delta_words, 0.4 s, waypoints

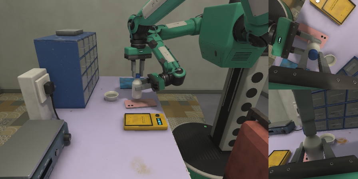R 17 285 673, -96 18 -21, -22 0 98, 45. L 21 226 674, 1 100 -1, -90 0 -44, 27. Camera 375, 1 41 91, 100 -3 0

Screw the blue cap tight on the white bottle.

R right 0 tipaway 0 close 10 L down 3 cw 1 close 10
